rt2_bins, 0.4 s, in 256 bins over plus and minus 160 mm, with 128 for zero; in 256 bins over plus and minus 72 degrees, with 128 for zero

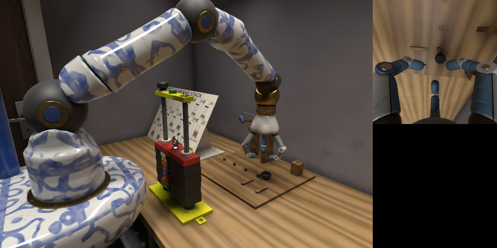R 631 -30 95, -1 0 -100, 92 -39 -1, 48, tips 0 -32 132, 28 16 132, -27 16 133. Base. Camera 31 -518 431, 51 81 -28, 84 -54 -3

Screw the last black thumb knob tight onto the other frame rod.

0 139 122 107 128 127 135 169 128 128 128 128 128 128 128 128 128 128 128 128
